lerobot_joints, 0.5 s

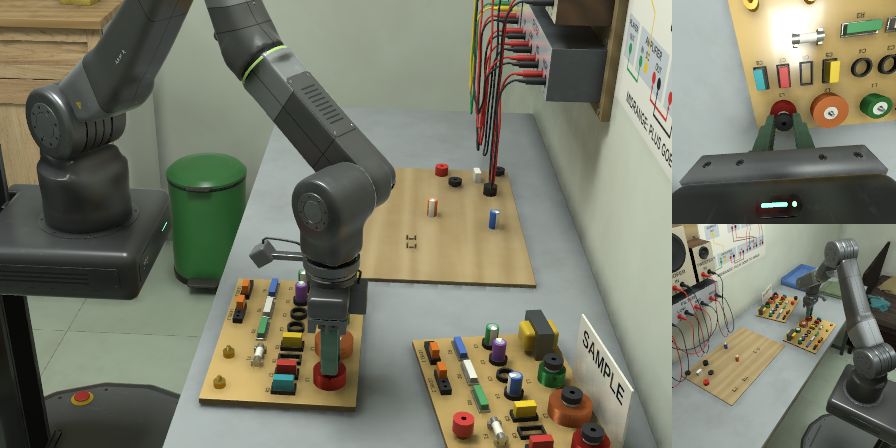R joints 34 53 73 0 54 147, 499 -380 50, 0 0 -100, 2 100 0, 24. Torso joints 405. Base. Camera 565 -1333 735, -6 89 -46, 100 7 1
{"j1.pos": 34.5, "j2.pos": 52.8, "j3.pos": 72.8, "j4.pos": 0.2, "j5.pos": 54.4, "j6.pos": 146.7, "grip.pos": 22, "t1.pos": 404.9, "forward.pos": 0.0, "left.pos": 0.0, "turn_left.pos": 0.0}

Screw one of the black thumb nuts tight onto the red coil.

{"j1.pos": 34.5, "j2.pos": 52.9, "j3.pos": 72.9, "j4.pos": 0.2, "j5.pos": 54.2, "j6.pos": 164.7, "grip.pos": 36, "t1.pos": 404.8, "forward.pos": -0.1, "left.pos": 0.0, "turn_left.pos": 0.0}
